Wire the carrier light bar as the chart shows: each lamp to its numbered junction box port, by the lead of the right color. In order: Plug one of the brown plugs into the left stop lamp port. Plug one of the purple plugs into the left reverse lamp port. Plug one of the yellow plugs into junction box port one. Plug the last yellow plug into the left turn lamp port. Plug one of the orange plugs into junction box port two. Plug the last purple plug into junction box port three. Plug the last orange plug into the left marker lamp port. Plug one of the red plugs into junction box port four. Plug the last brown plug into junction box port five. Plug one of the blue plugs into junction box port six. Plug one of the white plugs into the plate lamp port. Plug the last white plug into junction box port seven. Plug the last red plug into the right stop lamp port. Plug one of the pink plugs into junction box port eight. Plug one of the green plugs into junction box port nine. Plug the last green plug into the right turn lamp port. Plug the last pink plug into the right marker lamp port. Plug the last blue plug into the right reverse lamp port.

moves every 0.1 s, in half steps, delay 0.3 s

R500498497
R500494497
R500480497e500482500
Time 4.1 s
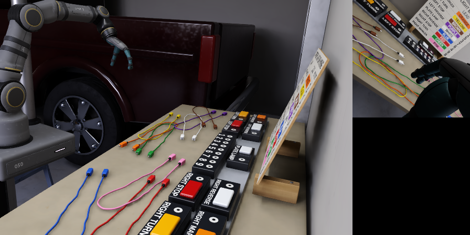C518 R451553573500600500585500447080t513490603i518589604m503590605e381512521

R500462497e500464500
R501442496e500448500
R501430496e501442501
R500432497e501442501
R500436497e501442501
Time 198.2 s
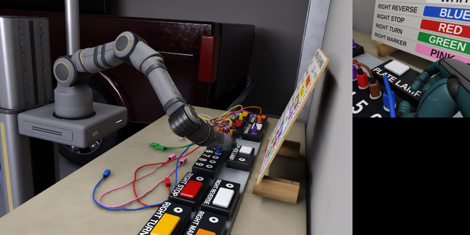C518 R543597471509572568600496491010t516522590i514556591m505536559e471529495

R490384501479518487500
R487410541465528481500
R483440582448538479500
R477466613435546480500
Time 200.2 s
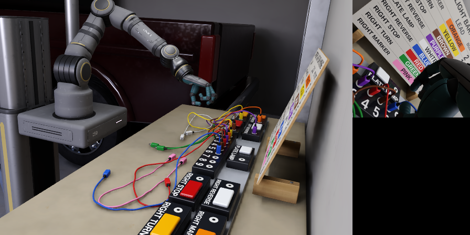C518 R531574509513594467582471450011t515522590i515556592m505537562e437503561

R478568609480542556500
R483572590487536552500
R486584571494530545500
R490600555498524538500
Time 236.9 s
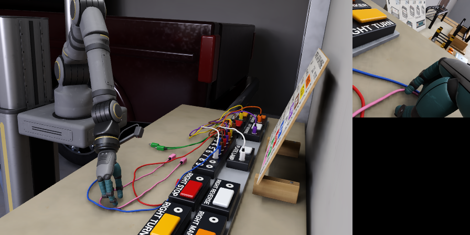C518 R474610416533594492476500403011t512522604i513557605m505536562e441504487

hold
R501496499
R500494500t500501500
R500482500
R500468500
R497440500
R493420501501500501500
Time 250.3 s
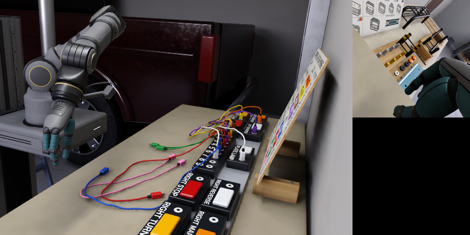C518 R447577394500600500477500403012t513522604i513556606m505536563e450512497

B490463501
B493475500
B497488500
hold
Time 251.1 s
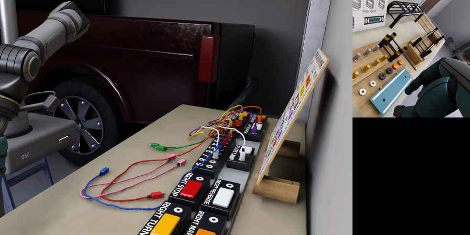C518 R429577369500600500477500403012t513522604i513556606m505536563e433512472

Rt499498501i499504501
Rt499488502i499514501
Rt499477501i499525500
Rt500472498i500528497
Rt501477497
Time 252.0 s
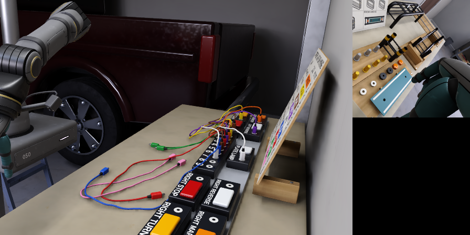C518 R429577369500600500477500403052t512495605i512584605m505536563e433512472

R506500503494490503500t500502501i500498501
R510500507489480506500t499508501i500492497
R514500511484470510500t500510498i500488491
R517500514483460511500t500512494i500489488
R521500518480452514500i500491488
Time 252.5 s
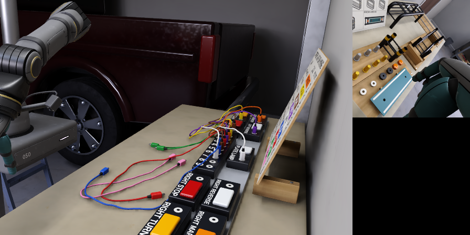C518 R429577369500600499478499403059t513489603i513586605m505536563e433512472

R525500523479444513500i501490493
R532502530474434514500t497499492i501490497
R539504537473424515500i501490499
R549506544470414515500t499499487i501495500
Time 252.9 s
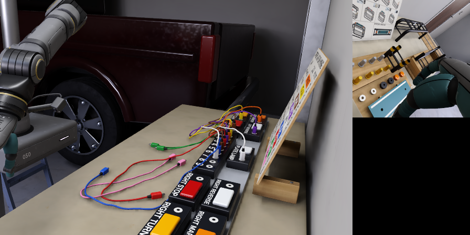C518 R432576371495599490497490401034t516506603i513571594m505536563e428507476

R558506550467406515500t499506492i500495500
R568498554463402511500t500510495i500497500
R575492555462400507500t501511497
R579492563465398504500t501506499
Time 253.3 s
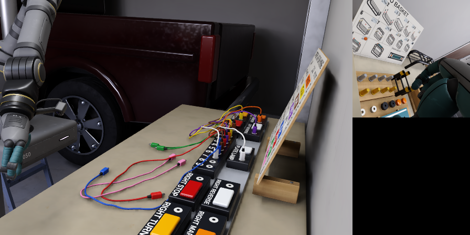C518 R437578376493596475535479409028t513507596i514559591m505536563e411494473

R580502570467394504500
R582512574470394504500t500502500
R580520575473392504500t500503500
R580524575475394503500t500504500
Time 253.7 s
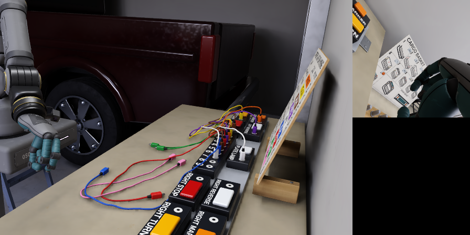C518 R448577382505589455576467444016t514517591i514557591m505536563e394489465

R579528574475394503500t500501500i500498500m500500499e575530468
R577530572473394501500t501504498i501495498m500500498e584540465
R576532571473394501500t500500499i500499500m500501500
R575536567472394500500t501501500i500502500
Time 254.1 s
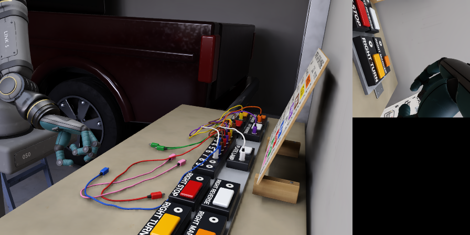C518 R462578393531581450593464500013t514520591i514556591m505536563e398491461

R575538564473394498500t500500501m500500501
R573542563473394498500i500502501
R569544561475398497500
R563546555475404497500
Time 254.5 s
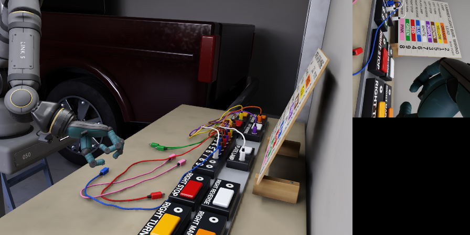C518 R475582405556574462578470555011t514522590i515555591m505537562e410497456

R554546548476412496500
R545544540479422496500
R538542533480432497500
R532542527482442499500
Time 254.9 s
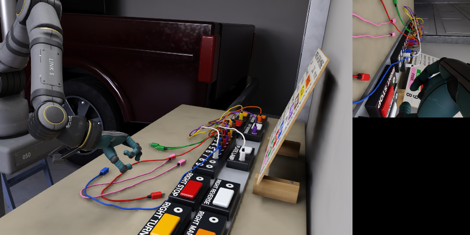C518 R487588415571569488535480592011t514523591i515557592m505536562e423507450

R528544523482448499500
R524554521484458499500
R523560520486468500500
R515550513
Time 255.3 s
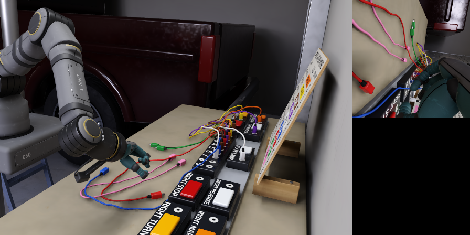C518 R494595422573568509496491600011t514523591i515557592m505536562e430518446

R510530507494490500500
hold
R500504500
hold
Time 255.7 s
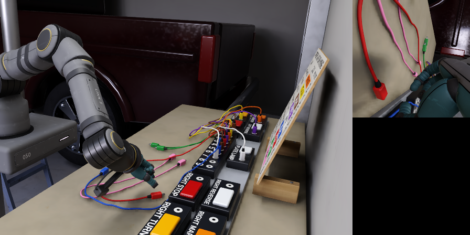C518 R497603425570569518476499597011t514523591i515557592m505536562e435527445

hold
R501512499500492500500
R501524499500484500500
R501536499501480501500
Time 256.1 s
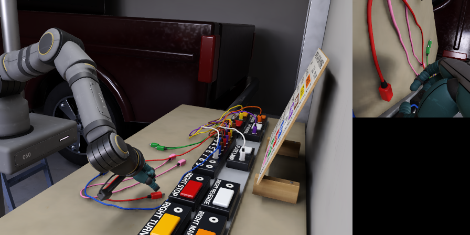C518 R498605425570569518475500597011t514523591i515557592m505536562e435528445

R500540500501482501500
R500540500
R500536500
R499524499
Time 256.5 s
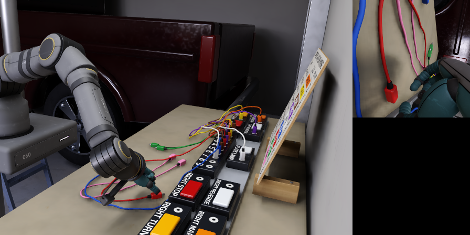C518 R498608425568569523469500595011t514523591i515557592m505536562e436532443

hold
hold
hold
Rt500503500i500497500
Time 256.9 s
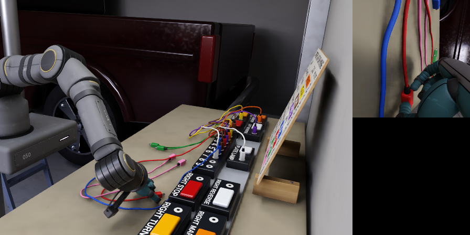C518 R498614426567570526464499593011t514523591i515557592m505536562e437538442

Rt500505500i500495500
Rt501505500
Ri501495500
Ri501495500
Rt500499500i500499500
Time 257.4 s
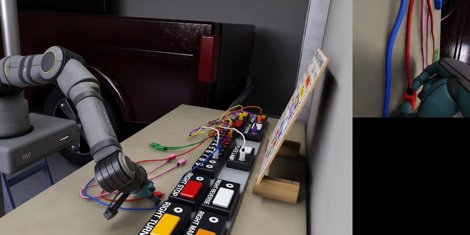C518 R498614425567570526464499593008t514525591i515555592m505536562e437538441

Rt501503497i501494496m500500499
Rt501511493i502488492m500500497
Rt502512493i503487492
R500500500t501507497i502493497m500500497
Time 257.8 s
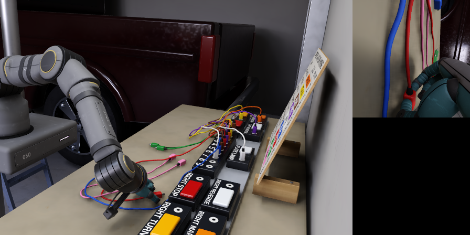C518 R498614426567570526464499593004t514526591i515551592m505536562e437538441

Rt500506497i501494497m500500497
hold
Rt501507497i501493496m500500497
Rt501506498i501494497
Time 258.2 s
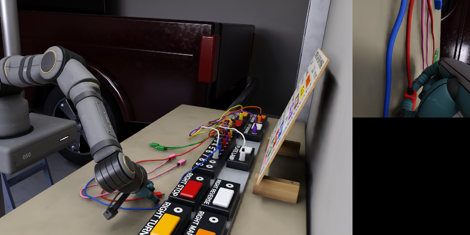C518 R498614425567570526464499593003t515527590i515550591m505536559e437538441

Rt501508497i501492497m500500497
R500496500
R501478499499502501500m500500498
R503454500500504503500
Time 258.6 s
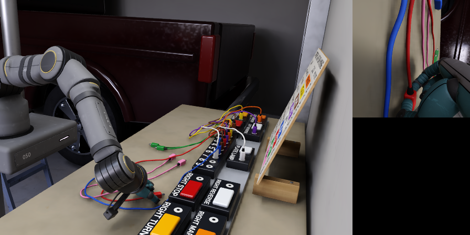C518 R498614426567570526464499593003t515527590i515550591m506536556e437538441

R504428501503514511500
R507414501508524520500i502492496m500501499
R510414501514534528500
R514422503517542534500
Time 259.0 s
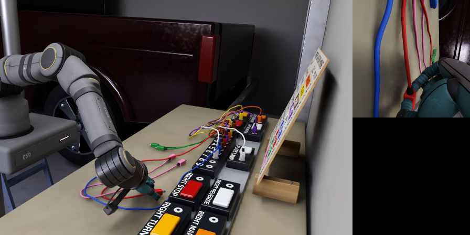C518 R498610425567570525465499594003t515527590i515549592m506536554e437536442

R518430504521550541500
R524436504525556545500t501509496i501491495
R528440506531564551500t501508497i500492496
R532444507537572554500
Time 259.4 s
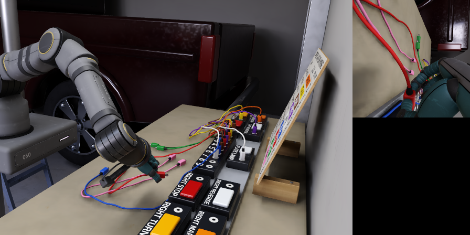C518 R499598425560578518484489598003t515527590i516549592m506537553e435528445

R535452507539578557500
R538460507544580558500
R540470509548580557500
R541478507549582555500t502510496i502491495
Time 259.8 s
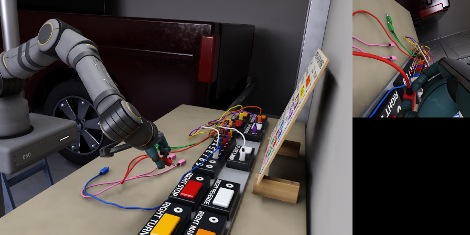C518 R503589426542589515523474594004t514527590i515549592m506537553e434523448

R541486507551582551500t502509496i502492495
R541496507552582550500t502511495i502490494
R538504507555580547500t501512494i502488493
R535512507556578543500t501514493i502487492
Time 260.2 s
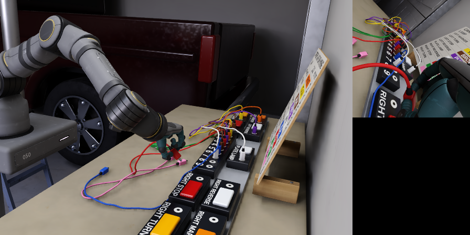C518 R509585428522595524568467566004t515527590i515549592m506537553e434521450

R531518506552572538500t502516491i503485490
R528522506549566533500t503518490i503484489
R524524504544558527500t502517491
R521526504539550523500t502512494i502488493m500501499
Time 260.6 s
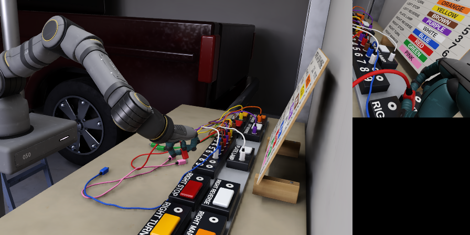C518 R515585430514589544594475522003t514527590i516549592m506537553e435521452

R517532503534546520500t501508496i501492495
R514536503531540517500i502492495
R510544501525534514500
R508546503521526510500
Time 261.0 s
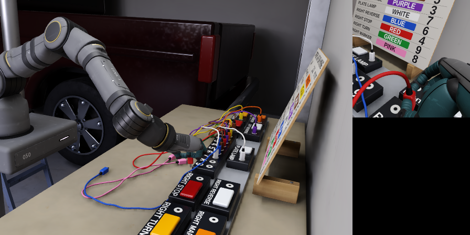C518 R519589431517578560598488487004t515527590i515549592m506538552e436522454

R506536500513518507500
hold
R501508499
R500502500
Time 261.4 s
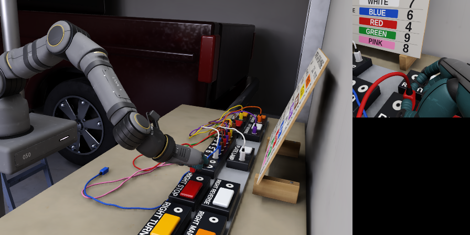C518 R521595432523571567595499469004t515527590i516549592m505538552e437524454

hold
hold
R513498513500500497500
R524500527499500496500
R530506533497500494500
